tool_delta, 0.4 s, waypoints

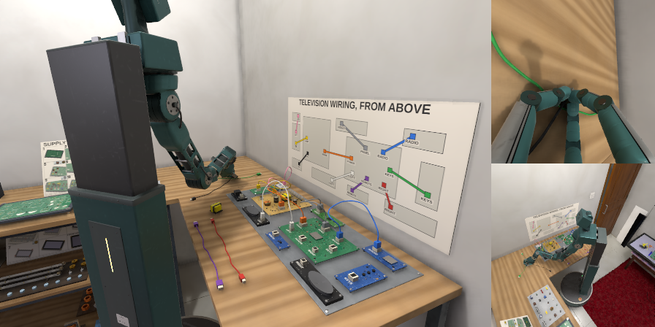R -95 472 1392, 30 59 75, 91 -40 -5, 1, tips 0 -12 151, 0 0 150, -12 7 152. Base. Camera 1294, -1 28 96, 100 5 0

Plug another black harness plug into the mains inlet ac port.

R497498501501499500514t500527482i508505500m533480471 B500500500
